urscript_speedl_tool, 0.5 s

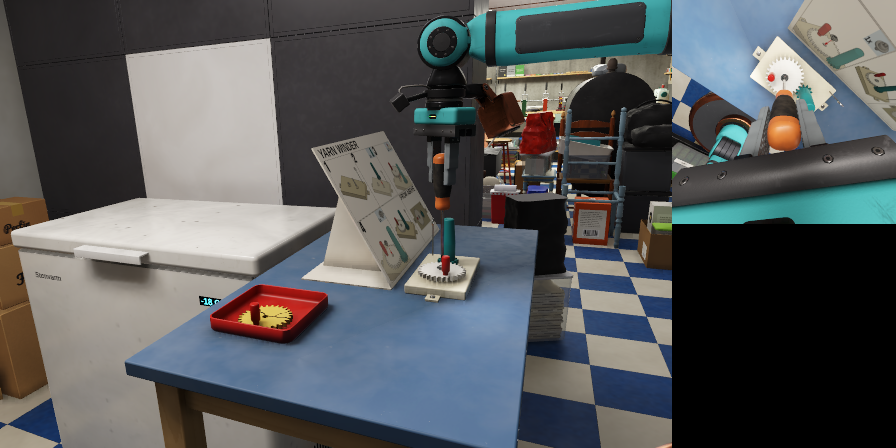R 184 141 843, -2 100 -2, -47 0 88, 30. Camera 347, -1 25 97, 100 5 0

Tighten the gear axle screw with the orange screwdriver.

speedl(in_tool([0.000, -0.004, 0.000, 0.06, 0.00, -2.08]), a=5)
rq_move(207)
